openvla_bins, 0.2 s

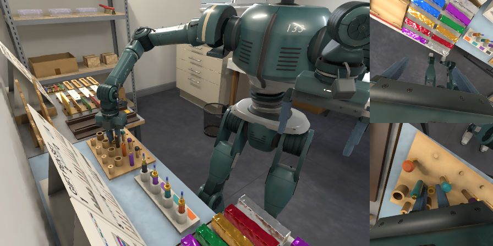R -289 71 963, -3 86 50, 98 11 -14, 23. L 254 28 465, -2 86 51, -80 -32 51, 110. Base. Camera 1355, 2 -86 -51

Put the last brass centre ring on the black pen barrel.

128 128 128 128 128 128 0 128 128 128 128 128 128 255 128 128 128
